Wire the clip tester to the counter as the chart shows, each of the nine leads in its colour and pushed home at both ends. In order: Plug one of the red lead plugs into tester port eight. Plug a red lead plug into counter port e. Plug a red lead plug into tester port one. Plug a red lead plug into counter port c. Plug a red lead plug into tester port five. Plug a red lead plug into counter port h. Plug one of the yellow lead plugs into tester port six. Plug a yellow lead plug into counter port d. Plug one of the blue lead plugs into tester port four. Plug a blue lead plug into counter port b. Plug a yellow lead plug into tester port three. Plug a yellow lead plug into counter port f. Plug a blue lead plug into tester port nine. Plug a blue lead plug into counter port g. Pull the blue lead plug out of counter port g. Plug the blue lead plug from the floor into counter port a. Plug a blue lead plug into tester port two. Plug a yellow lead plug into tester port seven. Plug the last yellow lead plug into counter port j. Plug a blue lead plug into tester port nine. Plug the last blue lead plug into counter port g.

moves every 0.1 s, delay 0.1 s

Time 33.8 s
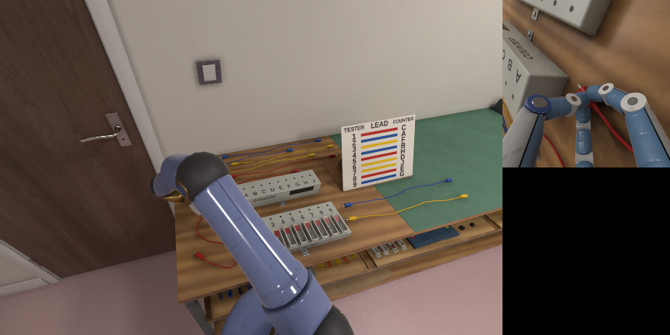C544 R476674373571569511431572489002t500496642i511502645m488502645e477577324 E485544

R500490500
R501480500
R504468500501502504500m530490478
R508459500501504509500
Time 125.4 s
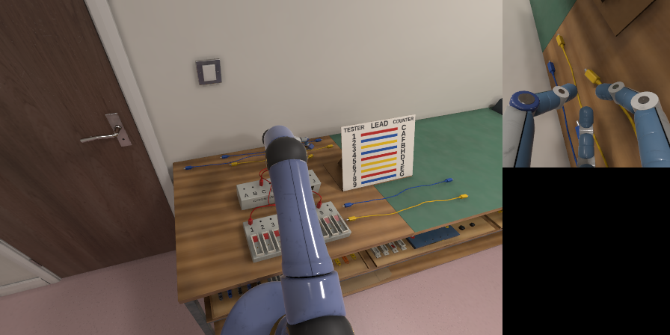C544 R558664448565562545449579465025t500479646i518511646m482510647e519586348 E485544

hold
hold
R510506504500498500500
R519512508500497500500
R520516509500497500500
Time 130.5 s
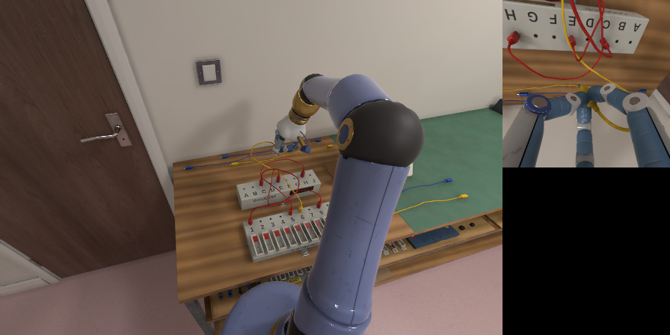C544 R522626402470593519407467514003t500495642i511504645m489503645e540546311 E485544

R494542490495511519500t500511493i470490479m530491479e525511508
R495541492497509515500i470490478
R497535495498505509500
R499528498t500514491i473487480m528487480
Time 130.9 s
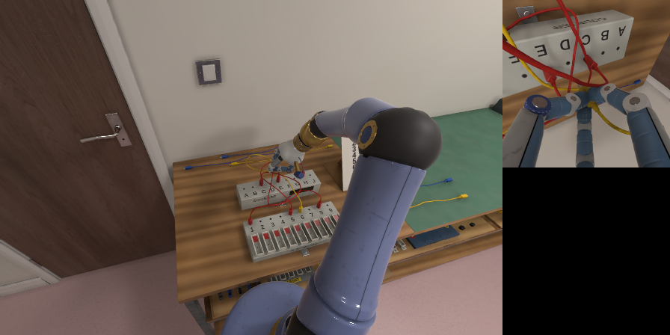C544 R519644398450584520421446530003t500495642i511504645m489504645e550550314 E485544

R500515500
R500505500
hold
hold
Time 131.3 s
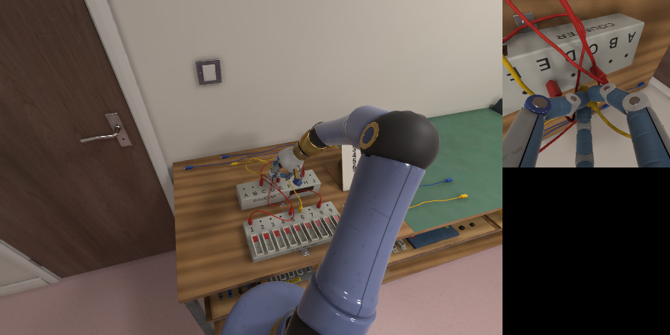C544 R519649398449584519422445530003t500495642i511503645m489503645e553552317 E485544

hold
R501505498501500501500
R501510497502500502500
R501510498
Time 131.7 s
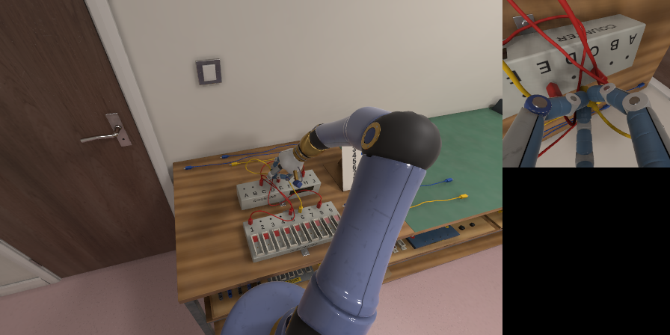C544 R519651397448583520423444530003t500495642i511503645m489503645e553553317 E485544

R501508499
R500506501
R499505502
R499505502
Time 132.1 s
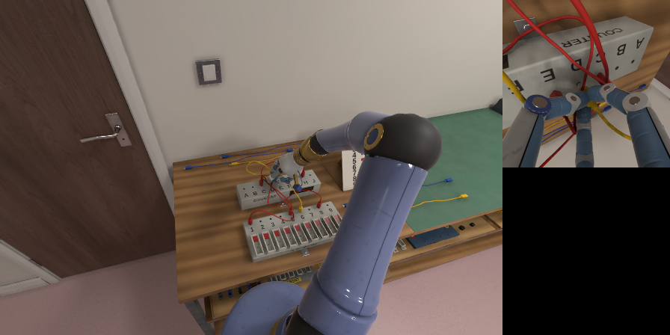C544 R519654397447582521423443529003t500495642i511503645m489503645e555554318 E485544

R499505500
hold
hold
hold
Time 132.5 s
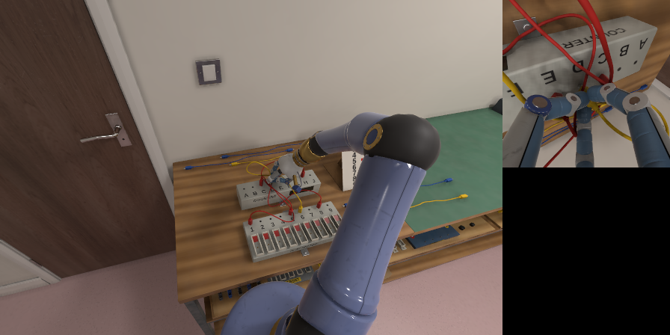C544 R519655398447582521423443529003t500496642i511503645m489503645e555555319 E485544

R499504500
R499507500
R499509500
R499509500
R499508500500500500500
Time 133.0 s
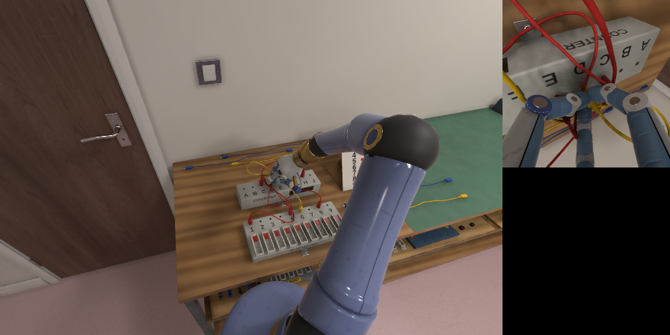C544 R519657398447582521423443529002t500496642i511504645m489504645e556556319 E485544

hold
hold
R498503500m527487480
R498501500t500506495i480491487m520491486
R499500500t500493502i494500497m505500497
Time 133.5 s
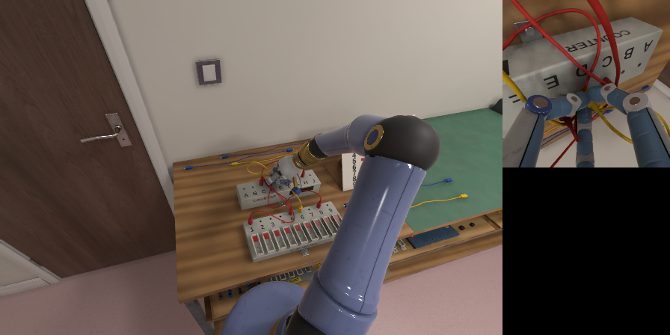C544 R519657398447582522423443529002t500496642i511504645m489504645e556556319 E485544

Rt500485504i505506501m495506501
R499500500t500484505i507508502m493508502
R499499500t500485504i507508502m493508502
R500497500t500489502i506506502m496504501
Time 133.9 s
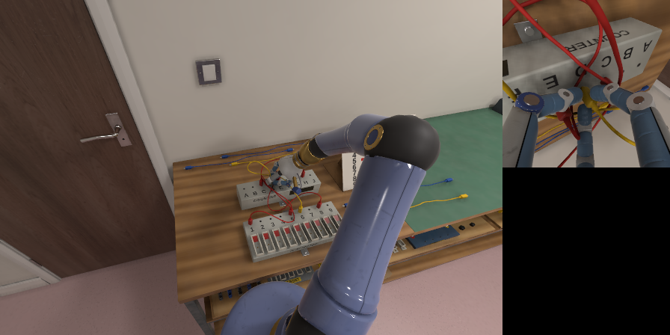C544 R519657397447582521423443529017t500484645i515508645m485508646e556556319 E485544

R502495500t500491502i504504501m499501500
R504492499t500493502m501499500
R506489498
R504492498t500498501i500499500
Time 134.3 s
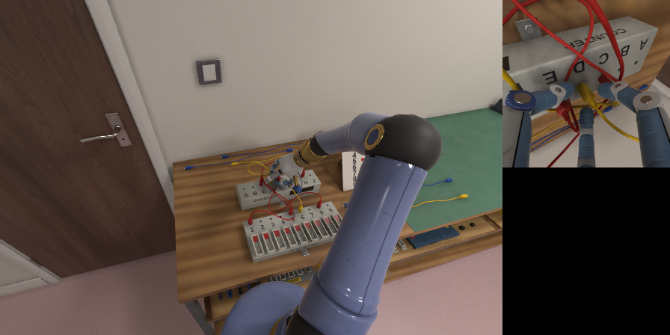C544 R519655397447582521423443529031t500475647i520513647m481511647e556554318 E485544

Rt500502500i498498500
R500500500t500505499i498497500
Rt500505499
R501497499t500500499i502501500m497502500
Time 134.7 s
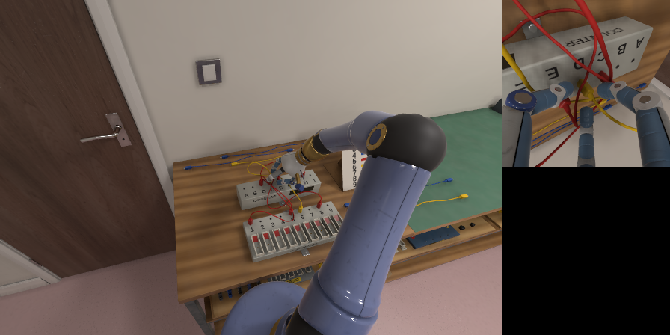C544 R520653397447582521423443529029t500475647i519512647m482511647e555554317 E485544

R507484498
R514469496500499500500
R516455499501497496500
R513447505503494490500
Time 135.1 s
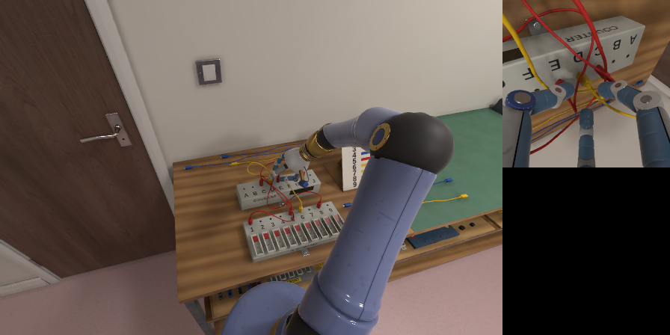C544 R524646396447582521423443529032t500476647i521512647m480512647e555551313 E485544

R508446512504490485500
R504449519505488483500
R502458528506487482500
R502470533506487481500
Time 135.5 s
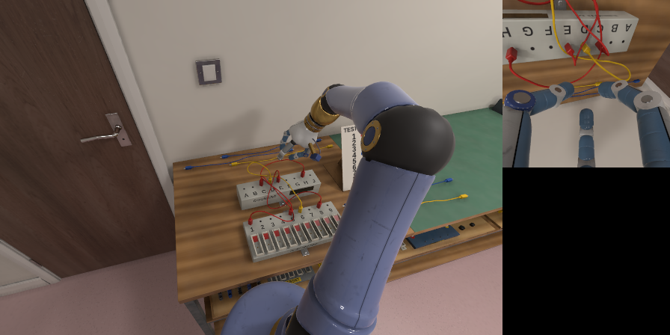C544 R528623400462590520410458515033t500475647i521512647m479512647e547546308 E485544

R502484539506487480500
R502496541506486479500
R502508540507486478500
R501517538507486477500
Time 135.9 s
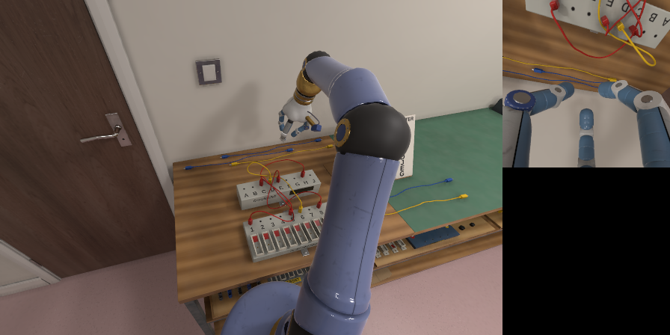C544 R530615416485596523401486493033t500475647i521513647m479513647e542552320 E485544

R501523534507486477500
R501528532507485477500
R501531529508486476500
R500534527508486476500
